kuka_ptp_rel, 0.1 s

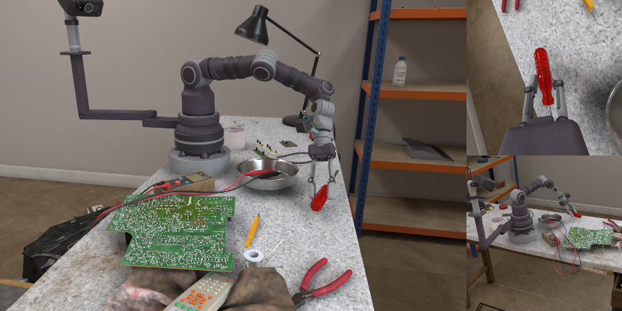R joints -68 76 36 57 71 9 49, 192 321 799, 61 3 -79, -20 -96 -19, 24. Camera 896 275 1112, -93 -19 -32, -20 98 0

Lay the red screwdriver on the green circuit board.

PTP_REL {A1 4.45, A2 -5.13, A3 1.79, A4 6.69, A5 -0.65, A6 -0.76, A7 0.07}
GRIP(0.0)
